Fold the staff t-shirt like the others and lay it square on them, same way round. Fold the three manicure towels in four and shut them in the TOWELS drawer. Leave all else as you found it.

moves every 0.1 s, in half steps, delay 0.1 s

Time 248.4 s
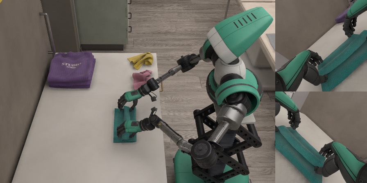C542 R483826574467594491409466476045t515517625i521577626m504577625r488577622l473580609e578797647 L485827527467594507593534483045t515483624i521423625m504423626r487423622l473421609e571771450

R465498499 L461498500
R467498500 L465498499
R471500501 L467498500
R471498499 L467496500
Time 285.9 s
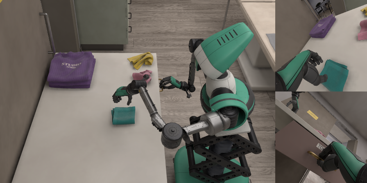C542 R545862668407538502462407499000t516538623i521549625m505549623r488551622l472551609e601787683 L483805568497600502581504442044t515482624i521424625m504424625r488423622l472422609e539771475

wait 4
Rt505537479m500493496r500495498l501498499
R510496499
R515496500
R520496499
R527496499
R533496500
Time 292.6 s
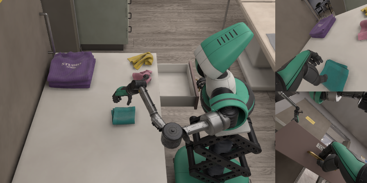C542 R609862667407537501463407500000t516538623i521549625m505548623r487551622l472551609e648788672 L483805568497600502581504442044t515482624i521424625m504424625r488423622l472422609e539771475

R521494501500502498500
R521494501
R521494503
R521494503498500500500e513498493
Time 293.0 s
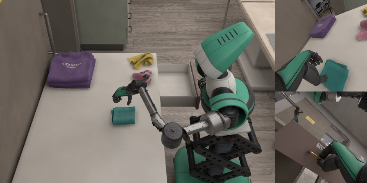C542 R611862667407538502462407499000t516538623i521549625m505548623r487551622l472551609e650787670 L483805568497600502581504442044t515482624i521424625m504424625r488423622l472422609e539771475

R521494501e516496490
R521494501e516496490
R521494501
R521494501
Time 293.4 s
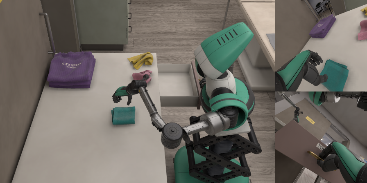C542 R614862667407538501462407500000t516538623i521549625m505548623r487551622l472551609e652787669 L483805568497600502581504442044t515482624i521424625m504424625r488423622l472422609e539771475

hold
hold
hold
R502500500500500500500
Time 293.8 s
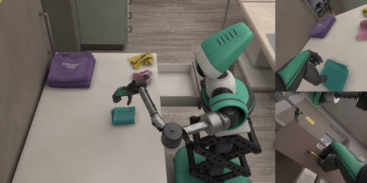C542 R615862667407538501462407499000t516538623i521549625m505548623r487551622l472551609e653788668 L483805568497600502581504442044t515482624i521424625m504424625r488423622l472422609e539771475

hold
hold
hold
R500500500500500500500
hold
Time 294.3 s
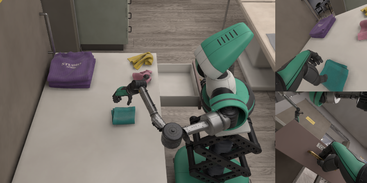C542 R615862667407538502462407498000t516539623i521549625m505548623r487550622l472552609e653788668 L483805568497600502581504442044t515482624i521424625m504424625r488423622l472422609e539771475

hold
Ri498481490
Rt503530484i498483491m500496497l501498499
Rt501513495i500493497m500498499r500498499l500499500
Rt500498499i500502500m500501500r500501500l500501500
Rt500497499i500503500m500501500l500501500
Ri499503500m500502500r500502500l500502500
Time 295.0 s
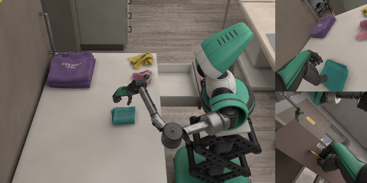C542 R615862667407537503462407498000t516539623i522550625m505548623r487551622l472553610e653788668 L483805568497600502581504442044t515482624i521424625m504424625r488423622l472422609e539771475

Rt500498500i500503500m500503500r500503500l500502500
Rt500496500i500505500m500506500r500505500l500505500
Rt499490501i500513500m500514501r500514500l500511500
Rt499485502i500517501m500518502r500518500l500515500
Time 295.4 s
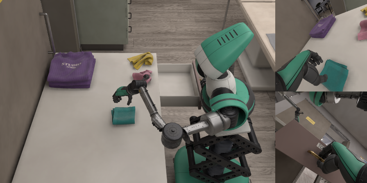C542 R615862667407538502462407499002t516535622i521554625m505552623r487554622l472556609e653788668 L483805568497600502581504442044t515482624i521424625m504424625r488423622l472422609e539771475

Rt500483502i500519501m499520502r500520500l499518500
Rt500489501m499514501r501511500l499514500
Rr500506500l501509500
Rt500499500r500502500
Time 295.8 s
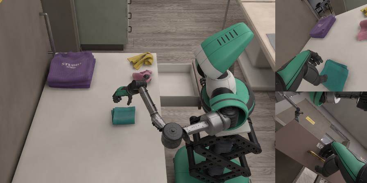C542 R615862667407538502462407499041t515518624i521574626m504574625r487576622l471576610e653788668 L483805568497600502581504442044t515482624i521424625m504424625r488423622l472422609e539771475

hold
hold
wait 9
R500498500498500500500e509496494
R500500500496500499500e521496484
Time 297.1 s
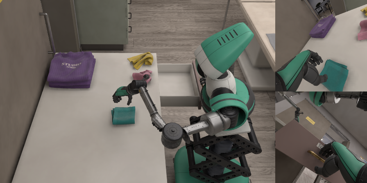C542 R615862667407538502462407499045t515517624i521576626m504577625r487577622l473580610e653788668 L483805568497600502581504442044t515482624i521424625m504424625r488423622l472422609e539771475

R502500500e538496470
Re542496462
Re540498461
Re540498455
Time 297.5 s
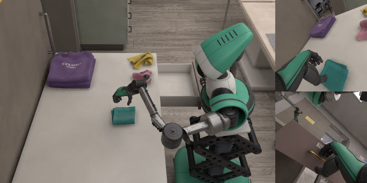C542 R615862667407538501462407500045t515517624i521576626m504577625r487577622l473580610e659787662 L483806568497600502581504442044t515482624i521424625m504424625r488423622l472422609e539771475

R502502500e540504448
Re536508447
R504500499e529508451
R513490503500500498500e521494470
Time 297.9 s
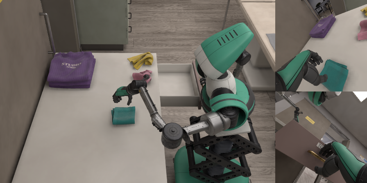C542 R615862667407538501462407500045t515517624i521576626m504577625r487577622l473580610e667788652 L483806568497600502581504442044t515482624i521424625m504424625r488423622l472422609e539772475

R526486506499500496500e517484477
R535484509498500492500e530490447
R538484511498500490500e535500427
R540480510498500490500e528500433
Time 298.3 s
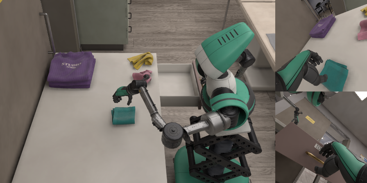C542 R620860668408540500460408501045t515517624i521576626m504577625r487577622l473580610e673786644 L483805568497600502581504442044t515482624i521424625m504424625r488423622l472422609e539771475

R540482510498500492500e518496448
R534488510498502492500e511498464
R520490507e507500478
R511494503500500498500e503502487
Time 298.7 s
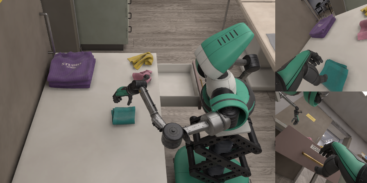C542 R628857670411546500454411502045t515517624i521576626m504577625r487577622l473580610e677786632 L483805568497600502581504442044t515482624i521424625m504424625r488423622l472422609e539771475

hold
hold
hold
hold
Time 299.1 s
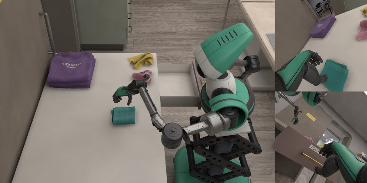C542 R629856671412547500453412502045t515517624i521576626m504577625r487577622l473580610e678786630 L483805568497600502581504442044t515482624i521424625m504424625r488423622l472422609e539771475

hold
R498496500e502496500 L502492500e503504503
R498482500e507486496 L502476500e507510511
R498466500500500502500e512474489 L502458500e512506515
R500454500e516466481 L502450500e516498521
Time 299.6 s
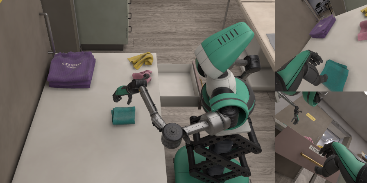C542 R629854671412547500453412502045t515517624i521576626m504577625r487577622l473580610e678785630 L483803568497600502581504442044t515482624i521424625m504424625r488423622l472422609e540772476

R501448498e519462479 L502446500e516488521
R502454500e516466481 L500456498e515482519
R500460500e513470484 L500466500e517482516
R498458500e513468484 L500464500e517480518
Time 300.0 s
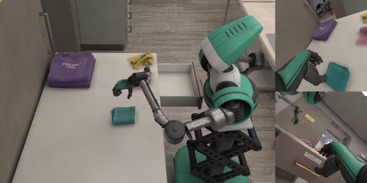C542 R629844671411546500454411502045t515517624i521576626m504577625r487577622l473580610e682777626 L483791568497600503581504442044t515482624i521424625m504424625r488423622l472422609e543770480

R500458500e513468484 L500462500e518482520
R502466500500500498500e510472489 L500472500e518486520
R502482500e505482495 Le515500519
Re501494496 L498502500
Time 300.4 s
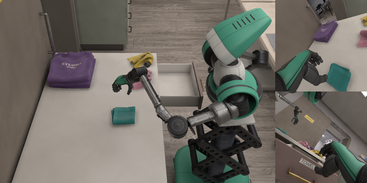C542 R629835671412547500453412502045t515517624i521576626m504577625r487577622l473580610e684770623 L483784568497600503581504442044t515482624i521424625m504424625r488423622l472422609e547766484

hold
hold
L500494498500500500500
hold
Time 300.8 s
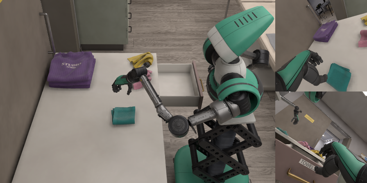C542 R629835671412547500453412502045t515517624i521576626m504577625r487577622l473580610e684770623 L483785568497600503581504442044t515482624i521424625m504424625r488423622l472422609e548767486

R501486504e502500491
R501468510e504496476
R497446521e505494464
R493428531502500500500e505494464 L500500500
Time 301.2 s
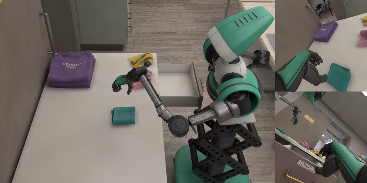C542 R629832672412547500453412502045t515517624i521576626m504577625r487577622l473580610e685769620 L483784568497600503581504442044t515482624i521424625m504424625r488423622l472422609e548767486

R487420538e503496472
R484422541502500501500e501496481 Le499504504
R476428543e501498496
R468432545500502502500e501496506
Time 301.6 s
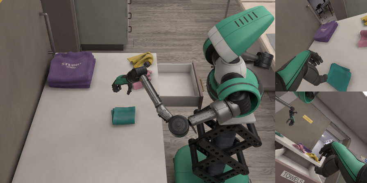C542 R627816679412547500453412500045t515517624i521576626m504577625r487577622l473580610e686768615 L483784568497600503581504442044t515482624i521424625m504424625r488423622l472422609e548767486

R457434550e500500515
R449440552e492520517
R450450546e485536514
R458464536e484536510
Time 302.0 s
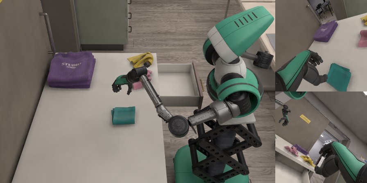C542 R618802689412547500453412501045t515517624i521576626m504577625r487577622l473580610e685769617 L483784568497600503581504442044t515482624i521424625m504424625r488423622l472422609e548768486

R473480523e487526507
hold
hold
hold
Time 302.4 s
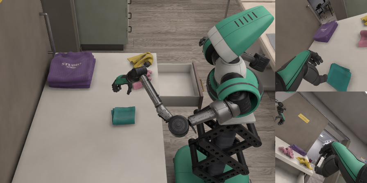C542 R612797694412547500453412500045t515517624i521576626m504577625r487577622l473580610e683774619 L483784568497600503581504442044t515482624i521424625m504424625r488423622l472422609e548767486

R500498500
R498498500
R493494504499502502500
R480486509496504507500
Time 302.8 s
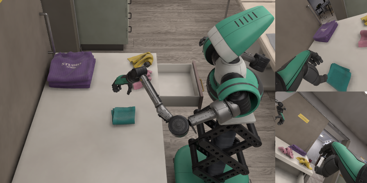C542 R612796694412547501453412500045t515517624i521576626m504577625r487577622l473580610e683774619 L483784568497600503581504442044t515482624i521424625m504424625r488423622l472422609e548767486

R467476515495506514500e496508507
R453466518492508518500e494510510
R442458523487510522500e493512512
R432448526482512525500e489516515
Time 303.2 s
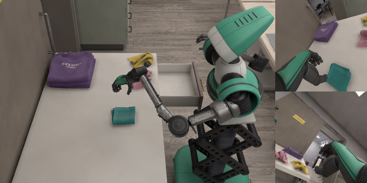C542 R605791697408539502461408506045t515517624i521576626m504577625r487577622l473580610e682776621 L483784568497600503581504442044t515482624i521424625m504424625r488423622l472422609e548767486

R426442527477512531500e487518516
R420436527470512535500e484522519
R418434525461510535500e483524521
R412432520453506533500e479526524
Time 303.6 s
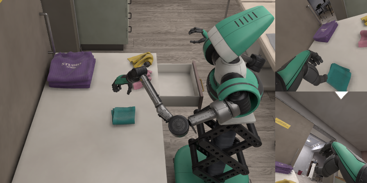C542 R589779703402519504483405525045t515517624i521576626m504577625r487577622l473580610e679780625 L483784568497600503581504442044t515482624i521424625m504424625r488423622l472422609e548767486

R406434512444502533500e477528522
R403440500436494531500e473528525
R397450483430486524500e472528526
R390460466428478516500e468528529
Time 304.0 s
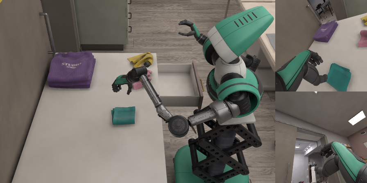C542 R570764705400498500502421562045t515517624i521576626m504577625r487577622l473580610e674785630 L483784568497600503581504442044t515482624i521424625m504424625r488423622l472422609e548767486

R388472448433474505500e466526529
R389492438445472487500
R395516438467474467500e460524537
R408540447491478451500e457520542
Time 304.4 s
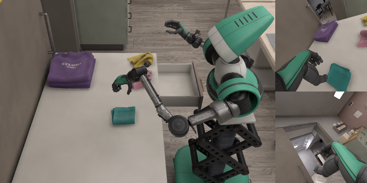C542 R547759694402492484489459590045t515517624i521576626m504577625r487577622l473580610e667790637 L483784568497600503581504442044t515482624i521424625m504424625r488423622l472422609e548767486

R423558456516478440500e455516542
R439566464535474433500e452512545
R456568464545468433500e452510545
R471562460548462438500e451506543
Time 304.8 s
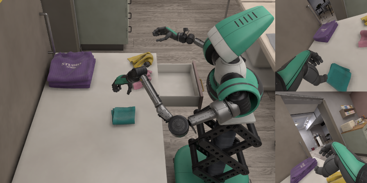C542 R530771683411533470458463583045t515517624i521576626m504577625r487577622l473580610e657794646 L483784568497600503581504442044t515482624i521424625m504424625r488423622l472422609e548767486

R485552458548454444500e451502542
R500542459549448448500e452498539
R510534460548444455500e454496537
R520526464544442462500e458494536
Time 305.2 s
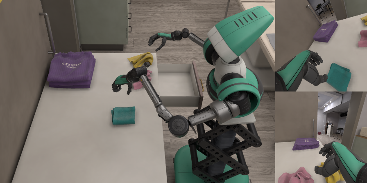C542 R528785674444576467421463549045t515517624i521576626m504577625r487577622l473580610e647795655 L483784568497600503581504442044t515482624i521424625m504424625r488423622l472422609e548767486

R527518470541440467500e461492533
R533510477538440472500e462490530
R535502483533444477500e466488527
R536500487530448480500e471488522
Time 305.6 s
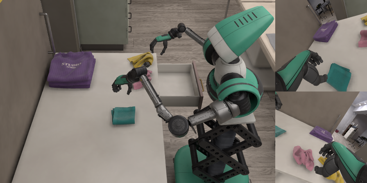C542 R535790668478595479403477499045t515517624i521576626m504577625r487577622l473580610e639794661 L483784568497600503581504442044t515482624i521424625m504424625r488423622l472422609e548767486

R533496492525452483500e474488519
R530494494519458487500e478488518
R524494496516464490500e481492515
R518494499513472493500e485494512
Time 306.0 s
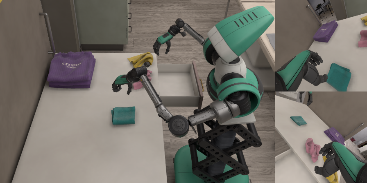C542 R543790667495600493408493462045t515517624i521576626m504577625r487577622l473580610e633791666 L483784568497600503581504442044t515482624i521424625m504424625r488423622l472422609e548767486

R514494498509480494500e490494509
R508496500505490497500
R504498499
hold
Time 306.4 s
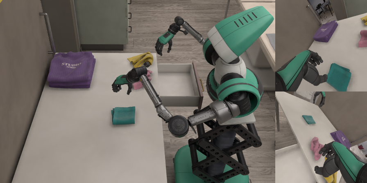C542 R546789667500600500415500448045t515517624i521576626m504577625r487577622l473580610e631790667 L483784568497600503581504442044t515482624i521424625m504424625r488423622l472422609e548767486

hold
hold
R488500486500496500500t500496500i500504500m500504500r500504500l500503500 L499498488
R473500468498490500500 L500498475
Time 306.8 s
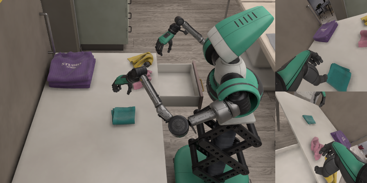C542 R546789667500600500415500448045t515517624i521576626m504577625r487577622l473580610e631790667 L483784568497600503581504442044t515482624i521424625m504424625r488423622l472422609e548767486

R458500449498486500500t500497500r500503500 L500500459
R448502435499484502500 L501502448
R442504428499484502500 L502502444
R442504426499482502500 L502500444
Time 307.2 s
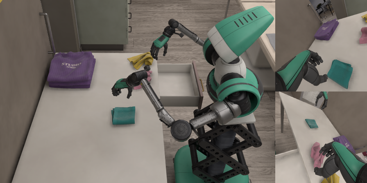C542 R537790656500600499421499439052t515513624i521580626m504581625r487581622l473583610e626788671 L483784559497600503581504442044t515482624i521424625m504424625r488423622l472422609e550768480

R442506426499482502500 L503500446
R444508426499482502500 L503500448
R446510425499482502500 L503502448
R446510425497482503500 L505502447
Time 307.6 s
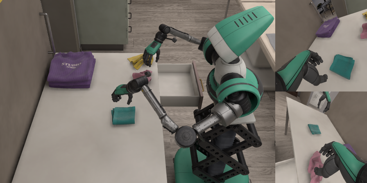C542 R525792640500600499429499429052t515513624i521580626m504581625r487581622l473583610e615781676 L483784547497600503581504442044t515482624i521424625m504424625r488423622l472422609e554769472

R446510425497482505500 L505502447498500499500
R446510425497482505500 L505502449
R448512425497482503500 L508502450
R449514422497480503500 L508502450
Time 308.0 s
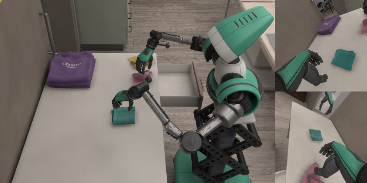C542 R514794625499600498439498421052t515513624i521580626m504581625r487581622l473583610e601778675 L485785536498600502581503442044t515482624i521424625m504424625r488423622l472422609e558770465

R451516422499480502500 L507504449
R451518424499480502500 L507506449
R452520426497480503500 L510506450
R454522425497480503500 L510508452
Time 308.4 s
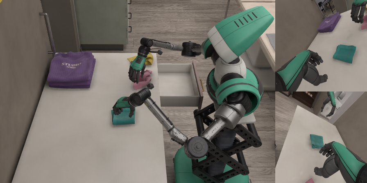C542 R503798609499600496451496413052t515513624i521580626m504581625r487581622l473583610e585783665 L486786525498600502581503442044t515482624i521424625m504424625r488423622l472422609e564770457

R454526427499480502500 L513510453500500500500e532492465
R454528427499480502500 L513512453
R456532427497480503500 L512514451
R456534427497480503500 L512514451
